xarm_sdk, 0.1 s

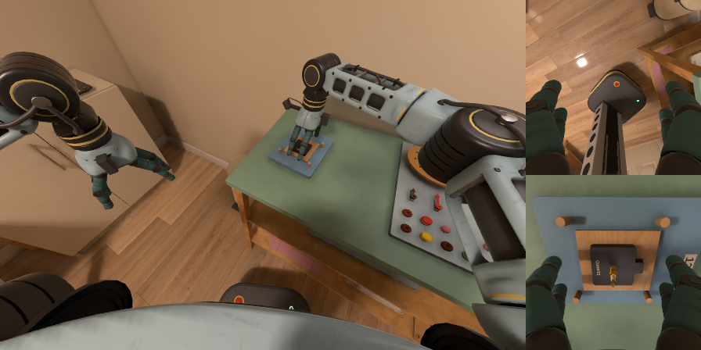R 582 -81 52, 0 0 -100, 89 -47 0, 112, tips 19 -66 131, 19 66 131, -19 66 131, -19 -67 131. L 323 317 121, 0 0 -100, 64 -77 0, 112, tips 19 66 131, 19 -66 131, -19 -66 131, -19 66 131. Base. Camera 128 9 455, 60 6 -80, 11 -99 0
right.set_servo_cartesian([582.2, -81.4, 51.9, 179.9, 0.0, 62.3])
right.set_gripper_position(850)
right.move_thumb(18.6, -65.8, 131.0)
right.move_index(18.6, 66.4, 130.9)
right.move_middle(-18.6, 65.9, 131.0)
right.move_ring(-18.6, -66.8, 130.8)
left.set_servo_cartesian([323.1, 316.7, 121.4, 179.9, -0.1, 39.9])
left.set_gripper_position(850)
left.move_thumb(18.6, 66.1, 131.0)
left.move_index(18.6, -66.1, 131.0)
left.move_middle(-18.6, -66.1, 131.0)
left.move_ring(-18.6, 66.1, 131.0)
base.move(0.0, 0.0, 0.0)

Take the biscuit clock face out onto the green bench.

right.set_servo_cartesian([577.9, -134.2, 85.7, 179.9, 0.1, 65.8])
right.move_thumb(18.6, -65.4, 130.7)
right.move_index(18.6, 66.5, 130.8)
right.move_middle(-18.6, 66.0, 131.0)
right.move_ring(-18.6, -67.1, 130.7)
left.set_servo_cartesian([323.1, 316.5, 121.5, 180.0, -0.2, 40.0])
base.move(-0.1, 0.1, 0.0)
